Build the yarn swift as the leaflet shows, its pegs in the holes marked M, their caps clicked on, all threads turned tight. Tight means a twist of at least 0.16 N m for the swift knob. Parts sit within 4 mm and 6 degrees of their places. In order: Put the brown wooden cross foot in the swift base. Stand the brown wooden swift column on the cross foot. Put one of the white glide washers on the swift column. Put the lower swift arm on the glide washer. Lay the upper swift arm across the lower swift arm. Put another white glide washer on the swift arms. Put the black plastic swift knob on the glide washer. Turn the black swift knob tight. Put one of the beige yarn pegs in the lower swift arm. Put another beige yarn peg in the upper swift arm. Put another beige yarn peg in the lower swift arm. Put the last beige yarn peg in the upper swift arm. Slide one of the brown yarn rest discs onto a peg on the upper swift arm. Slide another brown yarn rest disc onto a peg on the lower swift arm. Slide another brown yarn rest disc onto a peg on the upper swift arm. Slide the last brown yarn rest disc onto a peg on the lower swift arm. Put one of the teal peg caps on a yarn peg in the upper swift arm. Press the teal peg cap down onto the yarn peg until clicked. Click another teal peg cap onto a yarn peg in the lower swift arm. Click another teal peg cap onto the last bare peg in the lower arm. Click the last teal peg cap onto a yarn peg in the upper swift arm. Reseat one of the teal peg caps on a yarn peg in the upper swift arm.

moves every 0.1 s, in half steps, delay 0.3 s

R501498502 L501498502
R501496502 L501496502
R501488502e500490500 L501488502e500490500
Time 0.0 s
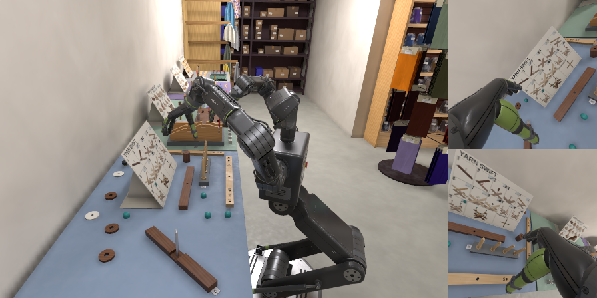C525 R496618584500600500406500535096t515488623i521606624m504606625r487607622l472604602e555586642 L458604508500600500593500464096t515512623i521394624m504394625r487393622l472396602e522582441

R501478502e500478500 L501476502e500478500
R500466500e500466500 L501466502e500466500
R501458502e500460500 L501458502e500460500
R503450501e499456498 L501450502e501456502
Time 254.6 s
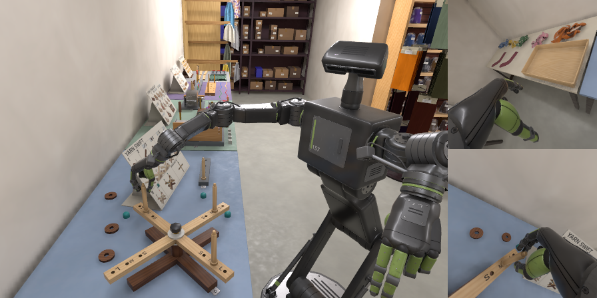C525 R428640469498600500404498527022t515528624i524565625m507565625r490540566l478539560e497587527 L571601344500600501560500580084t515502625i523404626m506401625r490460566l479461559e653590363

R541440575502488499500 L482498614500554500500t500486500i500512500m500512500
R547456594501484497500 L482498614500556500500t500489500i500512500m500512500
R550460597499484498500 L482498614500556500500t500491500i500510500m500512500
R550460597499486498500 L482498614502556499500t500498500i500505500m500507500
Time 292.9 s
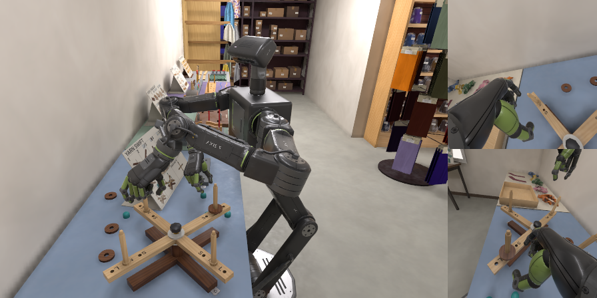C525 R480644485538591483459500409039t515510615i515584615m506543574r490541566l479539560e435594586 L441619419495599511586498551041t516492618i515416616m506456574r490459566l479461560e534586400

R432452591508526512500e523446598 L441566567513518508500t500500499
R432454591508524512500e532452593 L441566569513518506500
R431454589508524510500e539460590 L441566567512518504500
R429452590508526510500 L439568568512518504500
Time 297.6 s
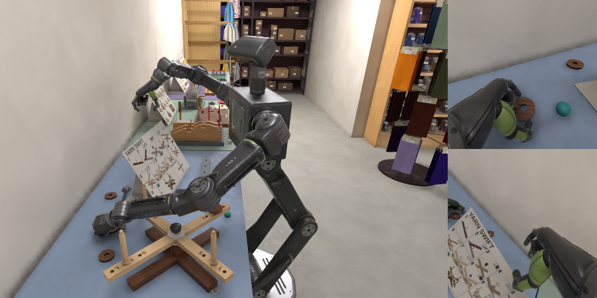C525 R409600570500600499403500475039t515510615i515584615m506543574r490541566l479539560e463572644 L389693473500588548600501500039t516490615i515415616m506456574r490459566l479461560e484627439

hold
Li500500501
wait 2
Lt499495493i500505493
hold
Lt500494493i501504493
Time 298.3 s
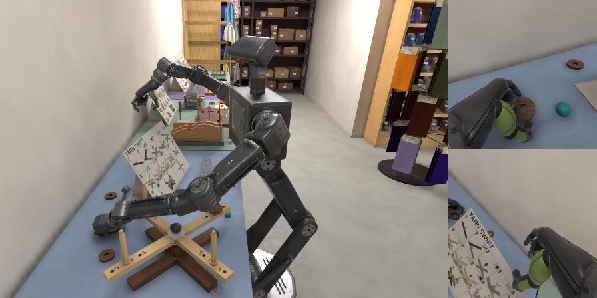C525 R409600570500600499403500475039t515510615i515584615m506543574r490541566l479539560e463572644 L389693473500588548600501500040t516491615i515416616m506456574r490459566l479461560e484627439

L502502499t501495497i501504497
L504502499t500499502i500502501r500500499l500500499
L504502499t499498502i500504501m500500497r500500497l500500498
L504506499t499497502i500505501l501500497
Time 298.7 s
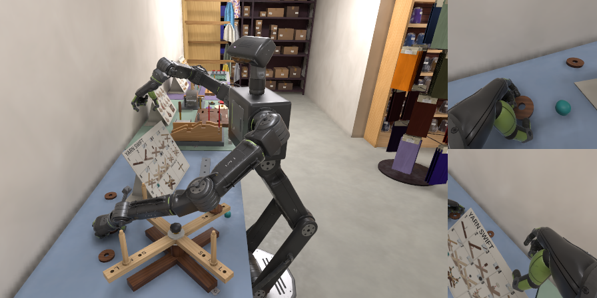C525 R409601570500600499403500475039t515510615i515584615m506543574r490541566l479539560e463572644 L389695473500588548600500499032t516485608i516421609m506456574r490459566l479461560e484628440

L504510501t499496499i501505498m500500497r500500497
L506512500m500500497r500500497l501499497
Lm500500497r500500497
hold
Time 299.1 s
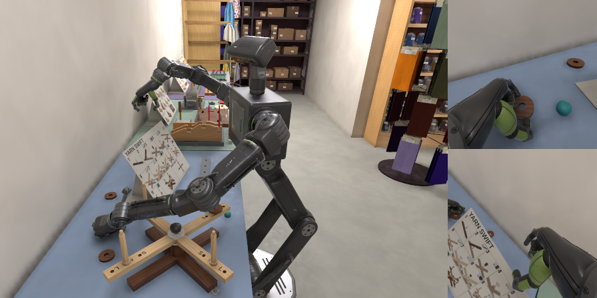C525 R409600570500600499403499475039t515510615i515584615m506543574r490541566l479539560e463572644 L389695473500588548600501500031t517485609i516422610m506456572r490460563l479461557e484628440

Lm501500497r500500497l500500498
hold
Lm500500497r500499497l500500498
hold
L504486499m500500497r500499498l500499498
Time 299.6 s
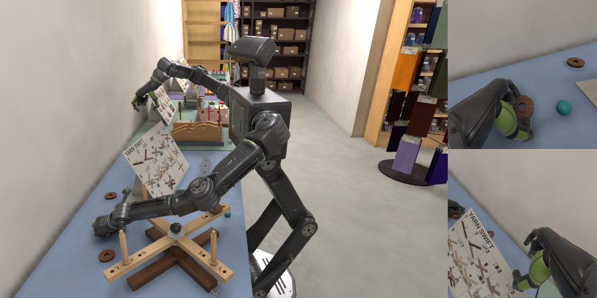C525 R409600570500600499403500475039t515510615i515584615m506543574r490541566l479539560e463572644 L389695473500588548600501500031t517485608i516422608m507456567r490460559l479460554e484628441

L506462498
L504430499
L506402498m500499499r499499499l500499499
L509384497
L518380490e512436449
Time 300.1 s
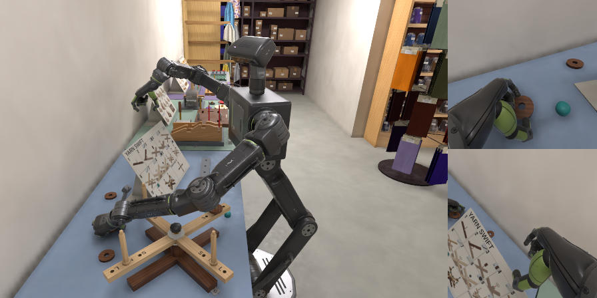C525 R408601570500600499403500475039t515510615i515584615m506543574r490541566l479539560e463572644 L389690473500588548600500500031t516485608i516422609m507456564r490459557l479459552e485624435

L535390478
L554404460501504497500
L572424446502508499500
L588446436500508500500
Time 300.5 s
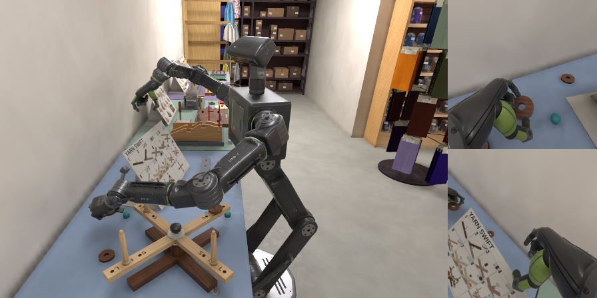C525 R409601570500600499403500475039t515510615i515584615m506543574r490541566l479539560e463572644 L391666472499588548600501500032t515485608i516422609m507455563r490458556l478459551e489611423

L596462429500508500500
L598472428502510499500e591480450
L596474429502510499500
L596474429501508497500
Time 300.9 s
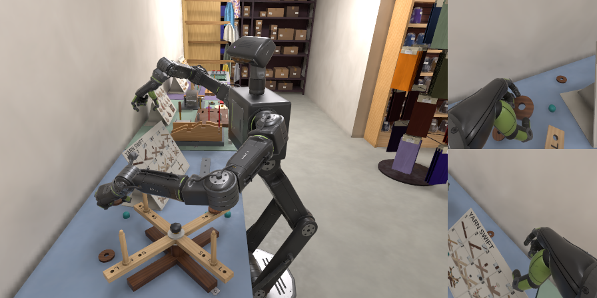C525 R409600570500600499403500475039t515510615i515584615m506543574r490541566l479539560e463572644 L407652460501588548600501496032t515485608i516422609m507455563r490458556l478459551e506606410

L596472429501508497500
L598472428502508499500
L596472429502510499500
L596474429502510499500
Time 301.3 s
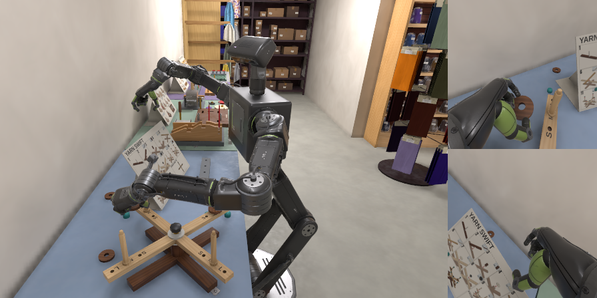C525 R409600570500600499403500475039t515510615i515584615m506543574r490541566l479539560e463572644 L428646445504588548600501490032t515485608i516422609m507455563r490458556l478459551e527601402

L596474429502508499500
L596472429500508500500
L596472429500508500500
L594472430502508499500t501495500i500504500r500499499
